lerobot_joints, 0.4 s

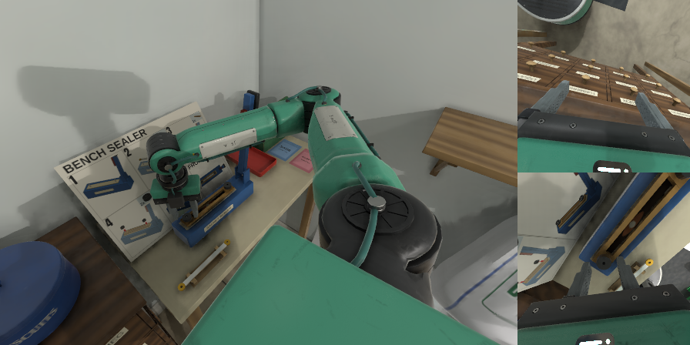R joints 76 62 -86 119 -100 86 105, 497 -293 100, -1 0 -100, -73 -68 1, 42. L joints 7 86 -10 130 84 -90 41, 396 421 148, 0 0 -100, 0 100 0, 110. Torso joints 632. Base. Head -56 43. Camera 110 -68 629, 40 -61 -68, -83 -56 1
{"right_j1.pos": 76.1, "right_j2.pos": 61.6, "right_j3.pos": -86.3, "right_j4.pos": 118.7, "right_j5.pos": -100.1, "right_j6.pos": 85.9, "right_j7.pos": 104.6, "right_grip.pos": 38, "left_j1.pos": 6.7, "left_j2.pos": 85.8, "left_j3.pos": -10.4, "left_j4.pos": 130.4, "left_j5.pos": 84.3, "left_j6.pos": -89.6, "left_j7.pos": 41.0, "left_grip.pos": 100, "t1.pos": 631.8, "forward.pos": 0.0, "left.pos": 0.0, "turn_left.pos": 0.0, "pan.pos": -56.1, "tilt.pos": 42.6}

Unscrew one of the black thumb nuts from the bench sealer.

{"right_j1.pos": 75.0, "right_j2.pos": 61.5, "right_j3.pos": -86.7, "right_j4.pos": 118.4, "right_j5.pos": -101.4, "right_j6.pos": 84.7, "right_j7.pos": 104.6, "right_grip.pos": 38, "left_j1.pos": 6.7, "left_j2.pos": 85.9, "left_j3.pos": -10.4, "left_j4.pos": 130.4, "left_j5.pos": 84.3, "left_j6.pos": -89.6, "left_j7.pos": 41.0, "left_grip.pos": 100, "t1.pos": 631.8, "forward.pos": 0.0, "left.pos": 0.0, "turn_left.pos": 0.0, "pan.pos": -56.0, "tilt.pos": 42.7}
